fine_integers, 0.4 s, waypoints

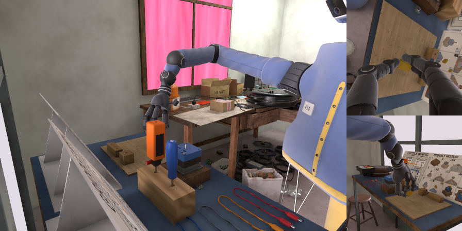R 704 -247 80, 24 44 -86, 61 63 49, 16, tips 0 -23 176, 15 3 175, -15 29 178. Base. Camera 686 665 401, -6 -96 -26, -100 7 0
70442,-24735,8024,10661,27727,7930,1586,0,-2260,17589,1517,276,17536,-1517,2876,17813,0,0,0

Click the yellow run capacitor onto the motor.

69803,-25293,7624,15213,25219,12009,138,0,-1557,17381,1517,293,17462,-1517,1772,17514,-8,3,-5
